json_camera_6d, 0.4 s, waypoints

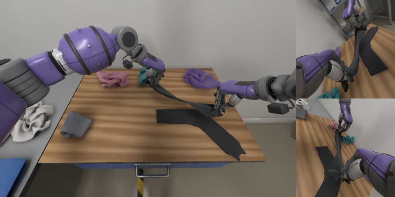R 264 29 438, 0 64 77, -53 -65 54, 0, tips 15 38 126, 23 50 126, 3 49 124, -13 47 122. L 28 -74 527, -1 58 82, -99 11 -10, 0, tips 14 -39 125, 22 -51 126, 4 -52 126, -13 -47 122. Base. Head 0 50. Camera 1302, 0 -64 -77
{"right": {"position": [0.264, 0.029, 0.438], "rotation": [-0.846, 0.408, -0.343, -0.533, -0.649, 0.543], "gripper": 0.000, "thumb": [0.015, 0.038, 0.126], "index": [0.023, 0.050, 0.126], "middle": [0.003, 0.049, 0.124], "ring": [-0.013, 0.047, 0.122]}, "left": {"position": [0.028, -0.074, 0.527], "rotation": [0.150, 0.807, -0.571, -0.989, 0.114, -0.098], "gripper": 0.000, "thumb": [0.014, -0.039, 0.125], "index": [0.022, -0.051, 0.126], "middle": [0.004, -0.052, 0.126], "ring": [-0.013, -0.047, 0.122]}, "base": [0.000, 0.000, 0.000], "head": [-0.001, 0.871]}

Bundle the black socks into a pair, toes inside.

{"right": {"position": [0.372, 0.053, 0.432], "rotation": [-0.836, 0.420, -0.353, -0.548, -0.643, 0.535], "gripper": 0.000, "thumb": [0.019, 0.072, 0.110], "index": [0.018, 0.032, 0.118], "middle": [0.004, 0.042, 0.120], "ring": [-0.013, 0.048, 0.122]}, "left": {"position": [0.133, -0.052, 0.522], "rotation": [0.102, 0.793, -0.600, -0.995, 0.082, -0.061], "gripper": 0.000, "thumb": [0.018, -0.071, 0.111], "index": [0.019, -0.035, 0.118], "middle": [0.005, -0.042, 0.121], "ring": [-0.012, -0.048, 0.122]}, "base": [0.000, 0.000, 0.000], "head": [-0.002, 0.868]}
